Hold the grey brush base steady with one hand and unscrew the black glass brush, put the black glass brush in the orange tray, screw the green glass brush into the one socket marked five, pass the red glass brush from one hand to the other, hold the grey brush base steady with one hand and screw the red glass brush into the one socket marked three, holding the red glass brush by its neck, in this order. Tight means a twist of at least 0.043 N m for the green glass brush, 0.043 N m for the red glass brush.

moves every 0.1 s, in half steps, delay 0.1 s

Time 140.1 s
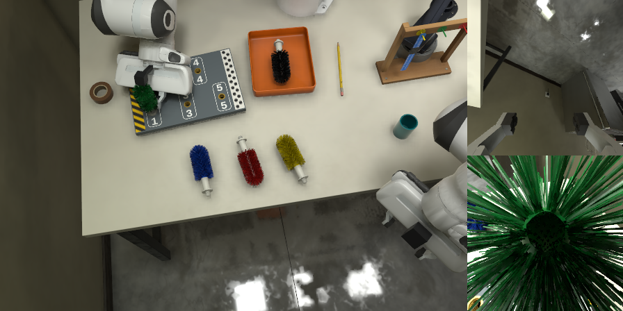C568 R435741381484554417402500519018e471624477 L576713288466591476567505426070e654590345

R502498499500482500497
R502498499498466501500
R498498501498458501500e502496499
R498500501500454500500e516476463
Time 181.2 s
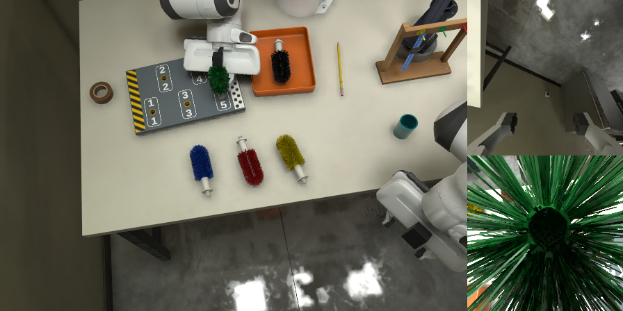C568 R481740392490553416401499512017e484608476 L576713288466591476567505426070e654590345

hold
R501502502502500499516
hold
hold
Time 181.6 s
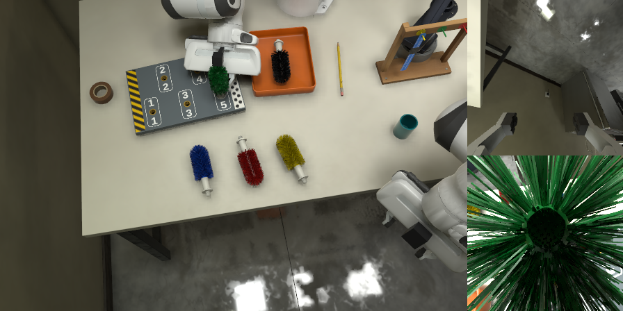C568 R481740392489553416401500512017e485608476 L576713288466591476567505426070e654590345

hold
hold
R500500500
R500500500500496500500
R500500503500484500500
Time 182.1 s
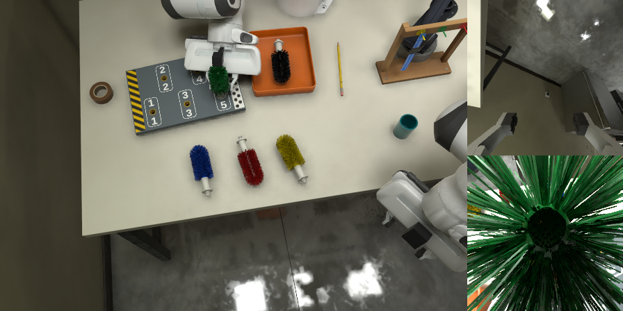C568 R481740392490554416401500512033e485608476 L576713288466591476567505426070e654590345

R498500507500470500500
R496500508500456500500
R492500506500446500500e492508509
R491500502500440500500e506494479
